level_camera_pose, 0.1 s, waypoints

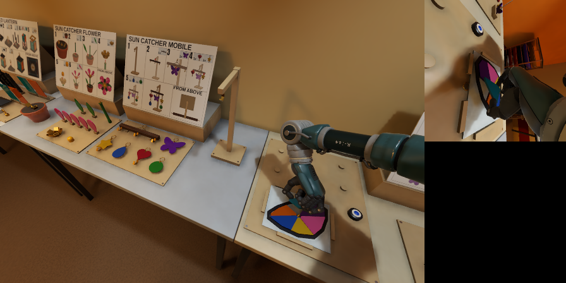R 250 510 243, -34 89 -30, 60 -4 -80, 20, tips 16 22 107, 17 70 107, 7 44 68, -10 42 60, -21 40 55. Base. Camera 539, 0 70 71, 100 0 0
R563627311466589470560496420020t500500500i500500500m500500500r500500500l500500500 B500500500

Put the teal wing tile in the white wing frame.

R562627311466589471560496420016t499501499i501497499
